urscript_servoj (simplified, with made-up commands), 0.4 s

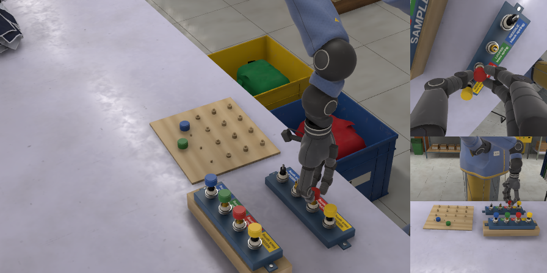R joints -36 131 29 117 -61 22 -23, 661 -421 997, 0 1 -100, -98 19 0, 19, tips 0 -21 176, 15 20 178, -15 20 178. Torso joints 626. Base. Camera 1848 -162 2124, -71 -32 -62, -38 92 -4
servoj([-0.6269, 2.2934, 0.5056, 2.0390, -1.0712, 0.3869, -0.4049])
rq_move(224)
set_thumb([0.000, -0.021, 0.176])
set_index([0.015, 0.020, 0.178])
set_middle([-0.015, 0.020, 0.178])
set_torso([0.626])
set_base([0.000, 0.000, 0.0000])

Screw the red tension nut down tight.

servoj([-0.6574, 2.2551, 0.5666, 2.0365, -1.1311, 0.3699, 0.3722])
rq_move(248)
set_thumb([0.000, -0.011, 0.172])
set_index([0.015, 0.014, 0.176])
set_middle([-0.015, 0.011, 0.175])
set_base([0.000, 0.000, 0.0001])
